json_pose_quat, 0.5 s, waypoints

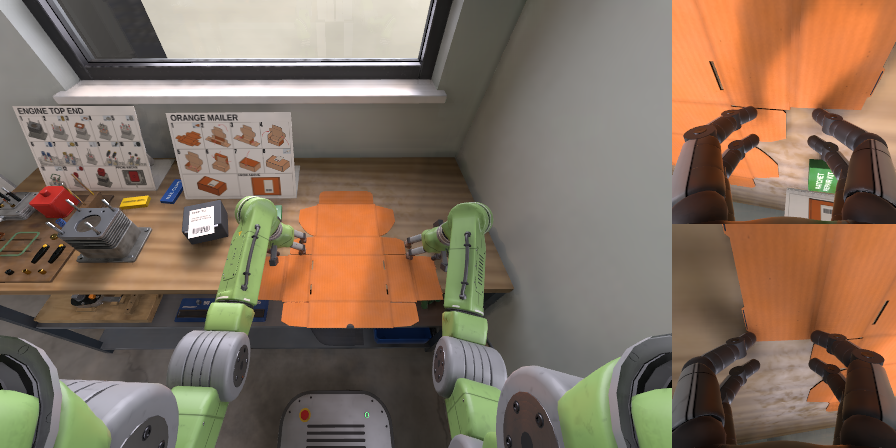R 538 -272 875, 26 13 -96, -4 99 12, 60, tips 18 -38 147, 18 38 147, -18 38 147, -18 -38 147. L 556 148 874, 26 -14 -96, 4 99 -13, 60, tips 18 39 146, 18 -38 146, -18 -38 146, -18 37 146. Base. Head 0 52. Camera 107 -1 1569, 62 0 -79, 0 -100 0
{"right": {"position": [0.538, -0.272, 0.875], "rotation": [0.132, -0.010, 0.989, 0.064], "gripper": 0.060, "thumb": [0.018, -0.038, 0.147], "index": [0.018, 0.038, 0.147], "middle": [-0.018, 0.038, 0.147], "ring": [-0.018, -0.038, 0.147]}, "left": {"position": [0.556, 0.148, 0.874], "rotation": [0.131, 0.010, 0.989, -0.068], "gripper": 0.060, "thumb": [0.018, 0.039, 0.146], "index": [0.018, -0.038, 0.146], "middle": [-0.018, -0.038, 0.146], "ring": [-0.018, 0.037, 0.146]}, "base": [0.000, 0.000, 0.000], "head": [-0.002, 0.906]}

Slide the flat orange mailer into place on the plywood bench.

{"right": {"position": [0.542, -0.263, 0.872], "rotation": [0.131, -0.009, 0.989, 0.071], "gripper": 0.059, "thumb": [0.018, -0.037, 0.147]}, "left": {"position": [0.558, 0.151, 0.871], "rotation": [0.129, 0.010, 0.989, -0.070], "gripper": 0.066, "thumb": [0.018, 0.043, 0.147], "index": [0.018, -0.038, 0.147], "middle": [-0.018, -0.038, 0.147], "ring": [-0.018, 0.038, 0.147]}, "base": [-0.001, -0.001, 0.000]}
